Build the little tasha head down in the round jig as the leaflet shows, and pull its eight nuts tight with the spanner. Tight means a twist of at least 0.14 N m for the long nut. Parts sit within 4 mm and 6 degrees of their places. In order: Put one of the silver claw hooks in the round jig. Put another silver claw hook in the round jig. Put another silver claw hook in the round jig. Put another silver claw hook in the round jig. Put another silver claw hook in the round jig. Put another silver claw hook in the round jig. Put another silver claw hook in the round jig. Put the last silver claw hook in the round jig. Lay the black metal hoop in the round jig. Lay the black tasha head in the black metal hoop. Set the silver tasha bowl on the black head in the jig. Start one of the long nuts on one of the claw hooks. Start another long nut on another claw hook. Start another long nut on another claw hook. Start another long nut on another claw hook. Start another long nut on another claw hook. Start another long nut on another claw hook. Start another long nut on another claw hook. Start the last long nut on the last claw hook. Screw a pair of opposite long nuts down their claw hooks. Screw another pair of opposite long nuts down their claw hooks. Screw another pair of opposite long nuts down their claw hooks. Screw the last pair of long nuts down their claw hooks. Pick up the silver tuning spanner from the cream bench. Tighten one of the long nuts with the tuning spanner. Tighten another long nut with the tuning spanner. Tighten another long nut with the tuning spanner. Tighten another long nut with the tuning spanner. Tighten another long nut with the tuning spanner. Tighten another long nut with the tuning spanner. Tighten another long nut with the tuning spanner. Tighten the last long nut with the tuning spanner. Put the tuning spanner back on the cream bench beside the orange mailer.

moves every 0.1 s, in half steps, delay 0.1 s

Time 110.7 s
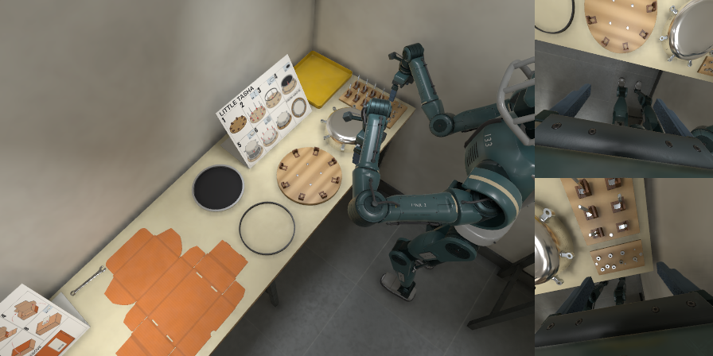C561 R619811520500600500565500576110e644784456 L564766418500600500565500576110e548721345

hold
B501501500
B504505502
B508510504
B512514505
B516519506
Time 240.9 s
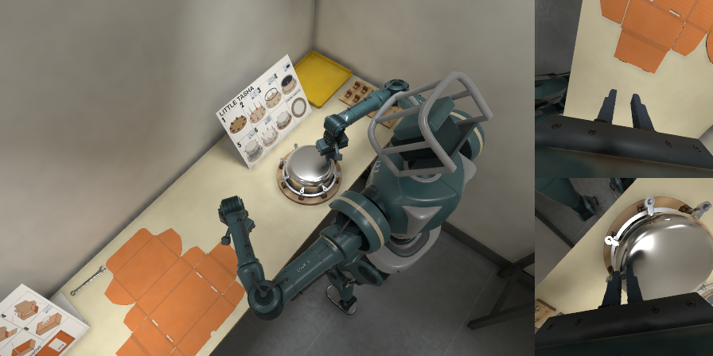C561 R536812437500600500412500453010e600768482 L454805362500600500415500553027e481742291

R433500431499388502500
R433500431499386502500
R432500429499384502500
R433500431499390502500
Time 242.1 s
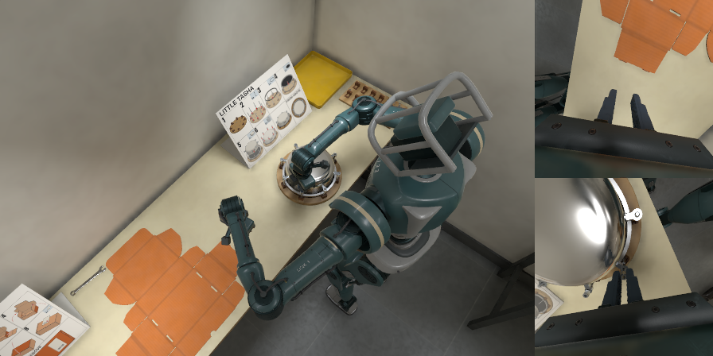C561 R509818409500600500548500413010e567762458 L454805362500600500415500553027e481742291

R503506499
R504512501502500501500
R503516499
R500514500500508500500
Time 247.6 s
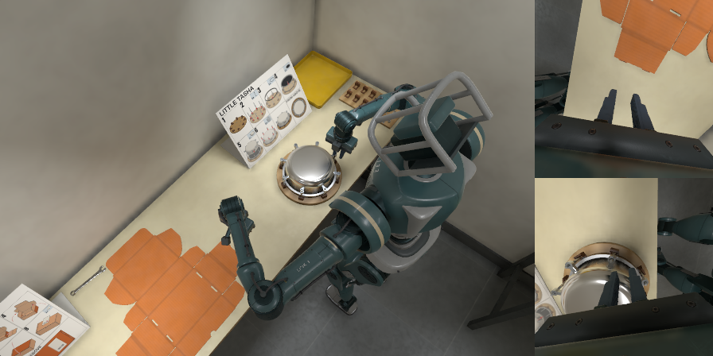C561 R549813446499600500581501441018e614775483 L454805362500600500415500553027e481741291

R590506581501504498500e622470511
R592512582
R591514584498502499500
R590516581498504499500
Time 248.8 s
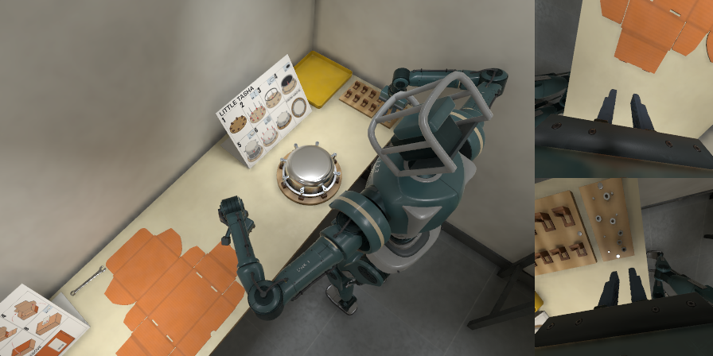C561 R609823501499600500577501436018e678750474 L454805362500600500415500553027e481741291

R534558532
R516552515
R504538505
R500520500
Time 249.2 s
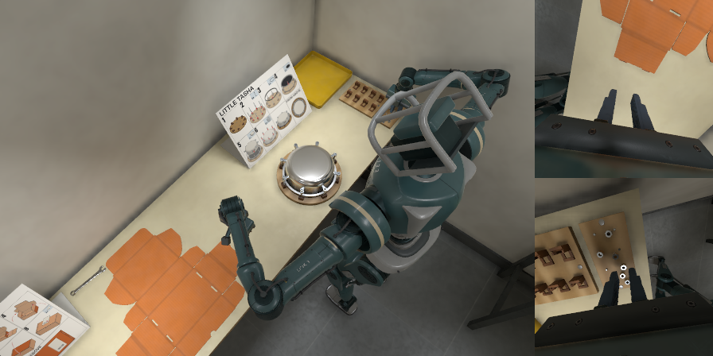C561 R618833510499600500576501435018e678751473 L454805362500600500415500553027e481741291

R500506500
hold
hold
R500510500
R500518500
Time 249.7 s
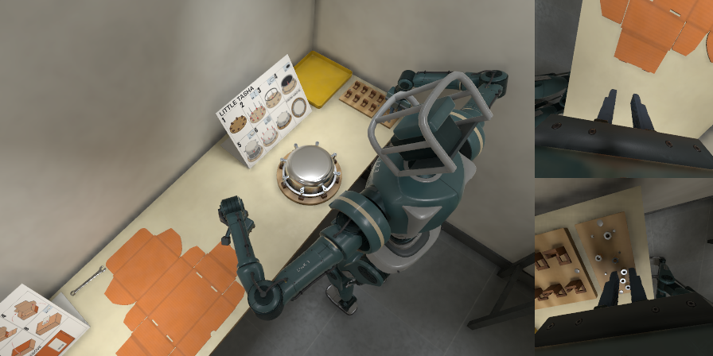C561 R618836510499600500576501435018e678752473 L454805362500600500415500553027e481741291

R502520501
R502516501
hold
R500502500500500500482
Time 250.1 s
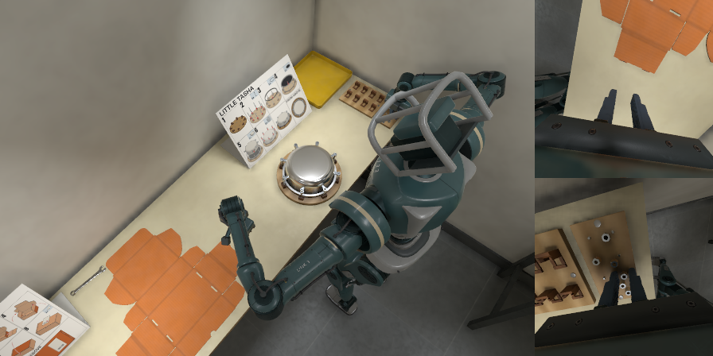C561 R618840510499600500576501435018e677754474 L454805362500600500415500553027e481741291

hold
hold
hold
hold
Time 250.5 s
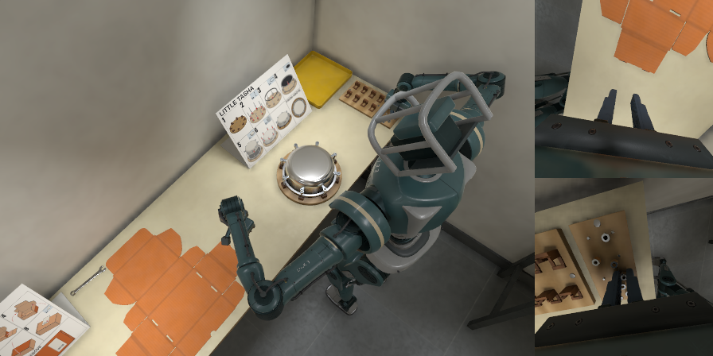C561 R618840510499600500576501435010e677754474 L454805362500600500415500553027e481741291

hold
R500480500
R500456500
R498426499500498500500
R492410494500490500500
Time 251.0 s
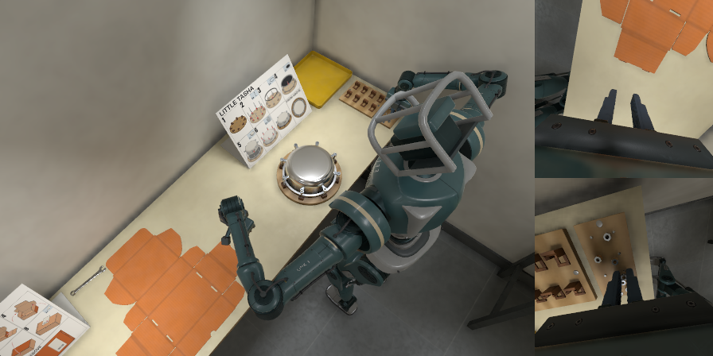C561 R618836510499600500576501435010e678752473 L454805362500600500415500553027e481741291

R468416483500460500500
R442438471498428499500
R420464461498406499500
R411486458500394500500
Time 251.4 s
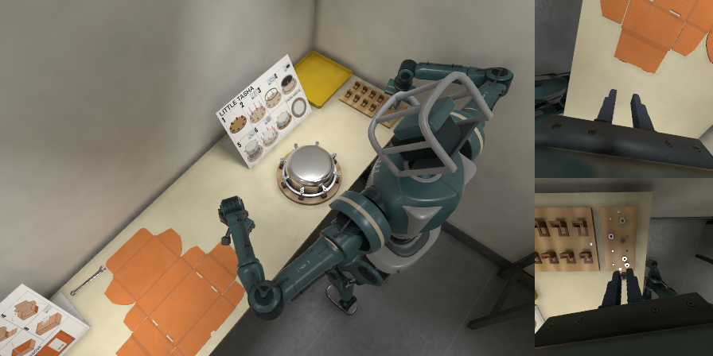C561 R611818506499600500592501460010e678749473 L454805362500600500415500553027e481741291

R407494455500390500500e441538535
R407496455500390500500e431534536
R409496457500390500500e426532532
R409496457500390500500e421530529
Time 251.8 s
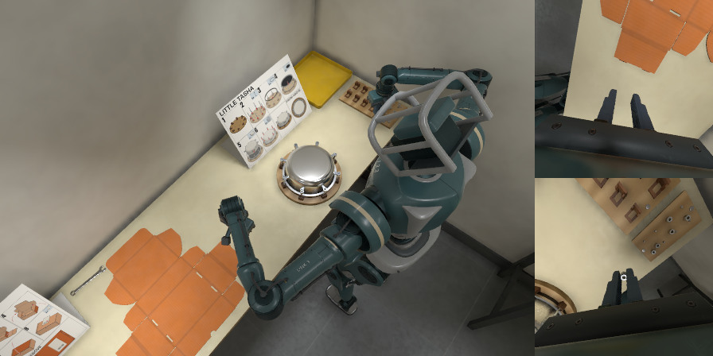C561 R591816496500600500591500541010e665758481 L454805362500600500415500553027e481742291

R407496455500388500500e415526527
R407496455500388500500e412520524
R408496454500388500500
R408494454499388502500
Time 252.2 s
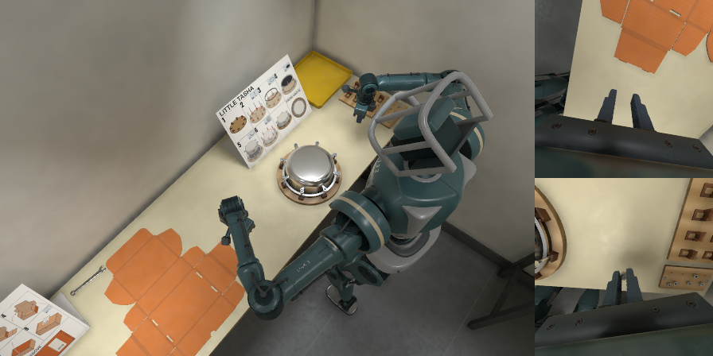C561 R571815486500600500529500596010e646764487 L454805362500600500415500553027e481742291

R409496457499390502500
R409496457502390501500
R407494455502388501500
R407494455500388500500
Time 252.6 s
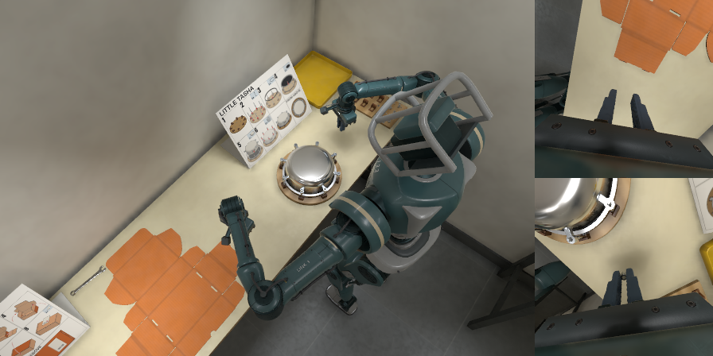C561 R550814476500600500446500584010e625765488 L454805362500600500415500553027e481742291

R410496455500388500500e406484486
R408496454500388500500e406480479
R407496455499390502500e406480472
R407498455499388502500
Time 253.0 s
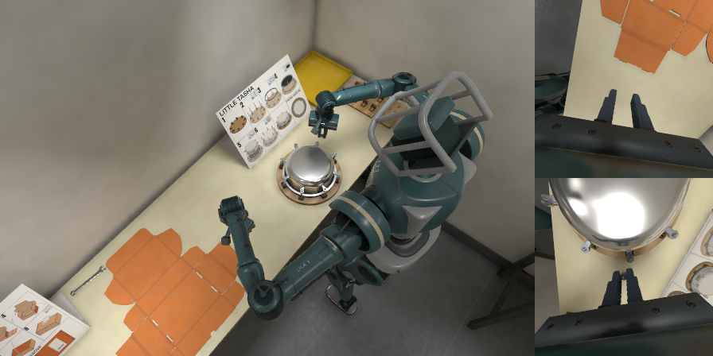C561 R530812466500600500401500514010e603762485 L454805362500600500415500553027e481741291

R407498455501386503500
R407500455501388503500
R407500455500390500500
R410500455500392500500
